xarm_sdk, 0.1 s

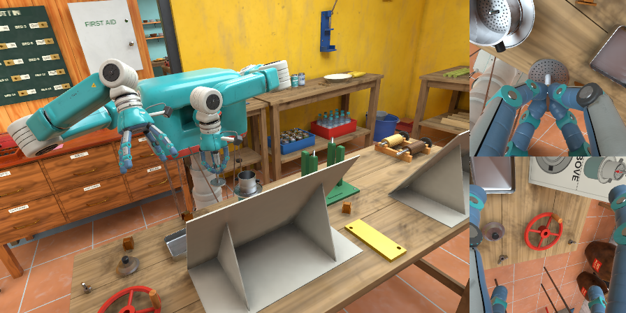R 474 -280 1094, 47 0 -88, 69 -62 37, 126, tips 0 -73 123, 72 0 123, 0 72 123, -72 0 123. L 420 -87 978, -1 1 -100, 97 -23 -1, 3, tips 0 9 123, 8 0 123, 0 -8 123, -9 0 122. Base. Camera 1095 -339 1358, -82 38 -43, 47 88 -11
right.set_servo_cartesian([474.4, -280.4, 1093.7, 157.5, -17.1, 55.2])
right.set_gripper_position(850)
right.move_thumb(0.0, -72.6, 123.2)
right.move_index(72.4, 0.0, 123.3)
right.move_middle(0.0, 72.4, 123.3)
right.move_ring(-72.4, 0.0, 123.3)
left.set_servo_cartesian([419.6, -87.1, 978.4, -179.4, -0.2, 76.4])
left.set_gripper_position(23)
left.move_thumb(0.0, 8.7, 122.6)
left.move_index(8.1, 0.0, 123.1)
left.move_middle(0.0, -8.1, 122.7)
left.move_ring(-8.8, 0.0, 122.4)
base.move(0.0, 0.0, 0.0)

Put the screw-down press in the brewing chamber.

right.set_servo_cartesian([474.2, -280.4, 1093.8, 157.5, -17.1, 55.2])
right.move_index(72.3, 0.0, 123.3)
left.set_servo_cartesian([421.7, -77.6, 1005.2, -179.1, -0.4, 94.9])
left.set_gripper_position(0)
left.move_thumb(0.0, -4.2, 114.8)
left.move_index(-12.1, 0.0, 109.9)
left.move_middle(0.0, 10.4, 110.9)
left.move_ring(8.8, 0.0, 110.7)
